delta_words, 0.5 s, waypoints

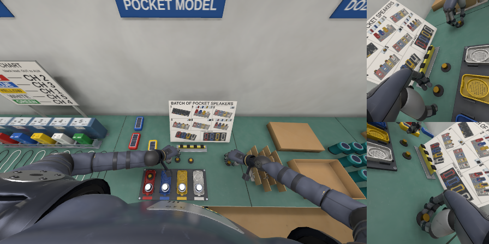R 292 780 243, 0 100 1, -70 -1 72, 13, tips 15 32 124, 24 59 125, 6 60 125, -10 40 66, -22 39 59. L -61 735 250, 0 100 0, -71 0 -70, 39, tips 15 -20 125, 24 -74 126, 6 -74 125, -10 -41 65, -21 -39 58. Base. Camera 800, 0 81 58, 100 0 0

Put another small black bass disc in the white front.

R left 33 up 52 near 13 tipaway 0 close 13t501511497i499496498m500494498r500500494l501501495 L right 23 down 24 away 15 tipaway 0 open 1t500501500i500500500m500500500r500500500l500500501
